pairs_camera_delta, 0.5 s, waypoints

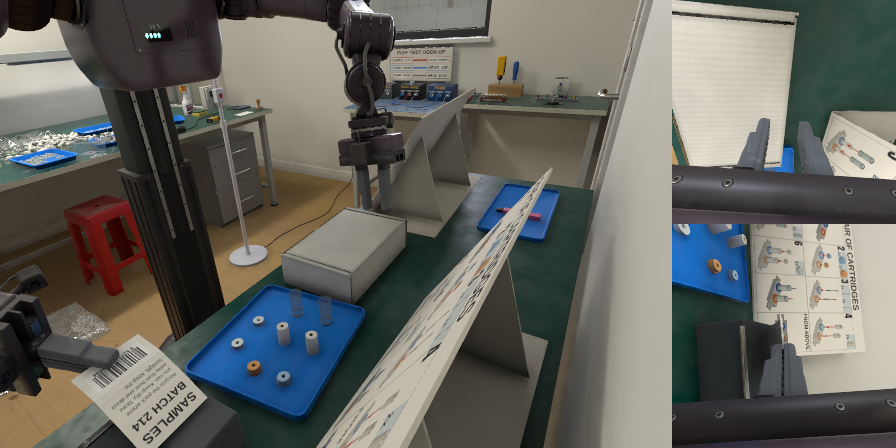R -250 147 411, 98 18 0, 15 -82 -55, 0. L 74 -40 706, 13 96 25, 81 5 -58, 28. Base. Camera 1232, -6 -89 -46

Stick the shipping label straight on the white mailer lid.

R: position x=+100 y=-88 z=+139 rotation rx=+0.3 ry=+0.5 rz=+0.3 grip=-1 | L: position x=+0 y=+0 z=+0 | base forward=+0 left=+0 turn_left=+0.0
